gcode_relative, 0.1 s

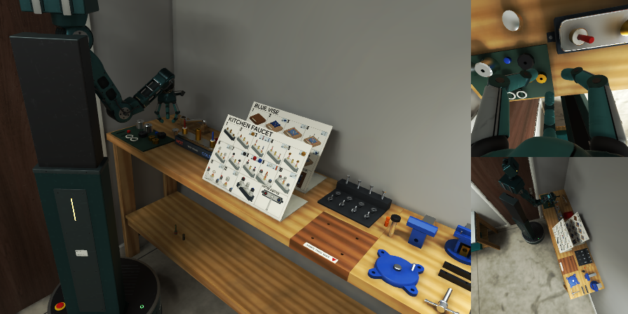R 401 -280 137, 0 0 -100, -99 -13 0, 46, tips 0 -31 153, 27 16 153, -27 16 152. Base. Camera -1285 -526 791, 89 -6 -45, -4 -100 5

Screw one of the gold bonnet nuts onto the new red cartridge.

G91 G1 X3.7 Y17.5 Z-13.6 A-0.3 B0.3 C2.5 S46.4
